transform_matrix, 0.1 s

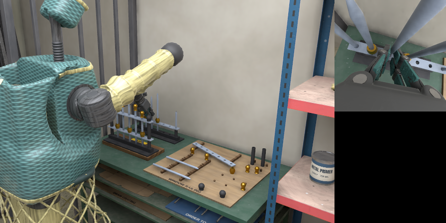R 790 232 131, 61 4 -79, 7 -100 0, 11. Base. Camera -709 -1331 915, 69 65 -33, 69 -73 0
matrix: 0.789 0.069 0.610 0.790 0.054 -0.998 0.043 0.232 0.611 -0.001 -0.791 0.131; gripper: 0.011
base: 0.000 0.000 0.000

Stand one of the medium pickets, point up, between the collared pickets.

matrix: 0.790 0.069 0.609 0.789 0.053 -0.998 0.043 0.232 0.610 -0.002 -0.792 0.130; gripper: 0.024
